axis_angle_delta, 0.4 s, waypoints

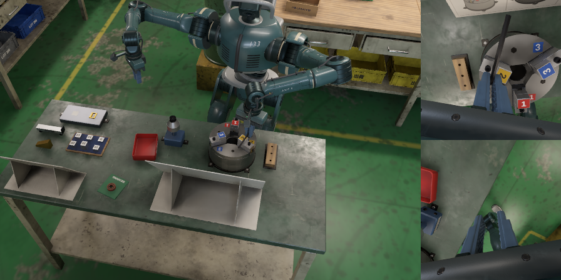R 351 -390 207, 1 0 -100, -56 -83 -1, 22. L 432 180 206, 2 -1 -100, -8 -100 1, 5. Base. Camera 1416 486 1326, -59 -29 -75, -44 90 1

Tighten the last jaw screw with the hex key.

right position: 0.0 -0.1 -0.1
left position: -0.1 0.4 -0.7; rotation: 0.17 -0.06 -0.98 1.1; gripper: 0.0
base: 0.0 0.0 0.0
